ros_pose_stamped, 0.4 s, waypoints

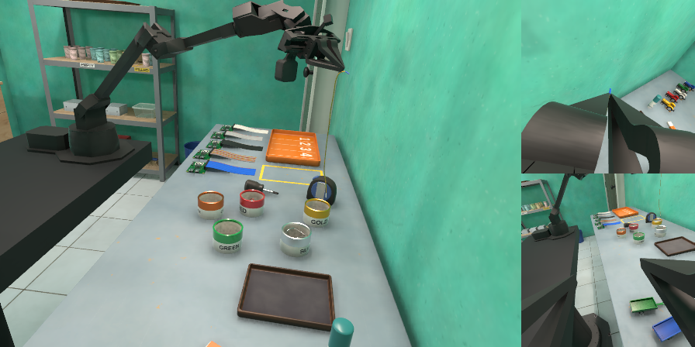R 307 -283 221, 14 95 -29, 99 -12 9, 66. L 713 275 348, 63 -63 -45, -71 -70 -1, 1. Camera 624 -410 407, -6 91 -40, 99 10 7
right_pose: {position: {x: 0.3068, y: -0.2830, z: 0.2210}, orientation: {x: -0.585, y: -0.552, z: -0.468, w: 0.367}}
right_gripper: {position: 0.0660}
left_pose: {position: {x: 0.7135, y: 0.2754, z: 0.3483}, orientation: {x: 0.786, y: -0.329, z: 0.485, w: 0.199}}
left_gripper: {position: 0.0009}

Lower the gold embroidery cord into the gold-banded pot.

right_pose: {position: {x: 0.3067, y: -0.2829, z: 0.2211}, orientation: {x: -0.585, y: -0.551, z: -0.469, w: 0.366}}
left_pose: {position: {x: 0.7294, y: 0.2518, z: 0.2015}, orientation: {x: 0.839, y: -0.351, z: 0.384, w: 0.161}}
left_gripper: {position: 0.0003}
